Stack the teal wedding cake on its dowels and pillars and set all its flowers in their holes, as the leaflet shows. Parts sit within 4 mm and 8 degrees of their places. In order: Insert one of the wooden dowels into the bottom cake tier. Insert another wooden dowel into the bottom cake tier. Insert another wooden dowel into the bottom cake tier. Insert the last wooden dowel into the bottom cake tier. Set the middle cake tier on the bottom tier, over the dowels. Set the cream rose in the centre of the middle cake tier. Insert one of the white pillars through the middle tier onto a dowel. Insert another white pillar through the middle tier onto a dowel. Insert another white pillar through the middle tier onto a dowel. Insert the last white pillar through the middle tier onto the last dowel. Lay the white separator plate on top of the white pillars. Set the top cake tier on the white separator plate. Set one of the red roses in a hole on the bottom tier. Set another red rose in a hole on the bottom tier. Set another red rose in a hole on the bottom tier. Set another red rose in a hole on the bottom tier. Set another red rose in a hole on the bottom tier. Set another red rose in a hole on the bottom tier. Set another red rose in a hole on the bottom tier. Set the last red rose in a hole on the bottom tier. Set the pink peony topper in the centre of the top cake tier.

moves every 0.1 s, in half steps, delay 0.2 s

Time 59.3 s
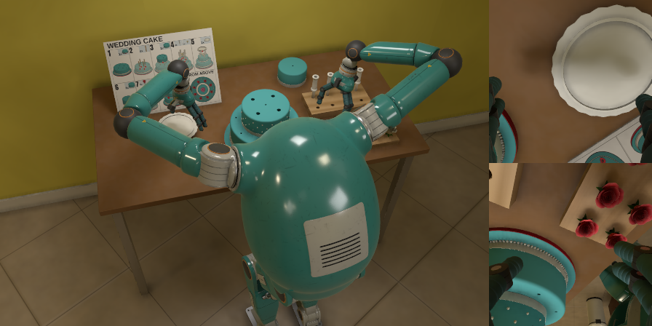C550 R583815580475594476571501429087t500444646i512548647m488548647e658740554 L445829584503600503417501555126t500575646i512425647m488425647e414765513

R591512492496476501500t500509500i500494500m500490500 L484508505
R591512492496474501500t500509500i500495500m500495500
R591514492496474501500t500509500i500496500m500496500e503486478
R591516492496474501500t500507500i500499500m500499500
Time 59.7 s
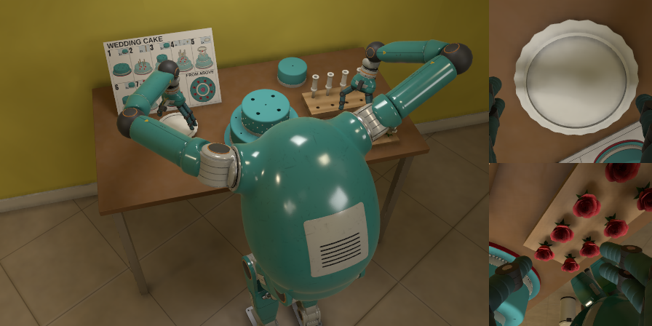C550 R603817579478593469582500443064t500454646i512535647m488535647e658729545 L436833587500600500410500544126t500575646i512425647m488425647e416767515

R588514493496476501500t500505499i500494499m500494499 L500498500
R587514492496476501500t500503500i500499500m500499500
R574512492497478501500t500504499i500497499m500497499
R559510494498482499500t500512498i500492499m500493499
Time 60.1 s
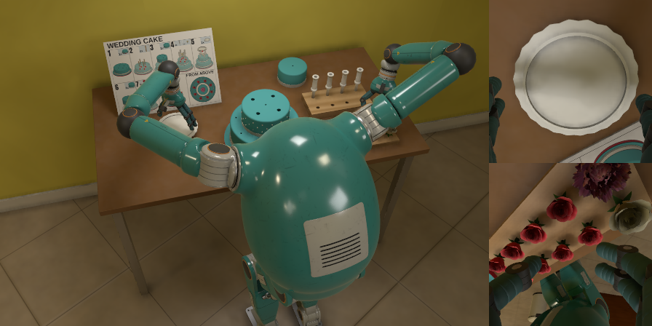C550 R623820577483591462591500459052t500463646i512533647m488532647e658727541 L436833587500600500410500544126t500575646i512425647m488425647e415767515

R541506496499488497500t500502500i500499500m500499500
R526504498498494499500t500500501i500502501m500503501
Rm500505501
hold
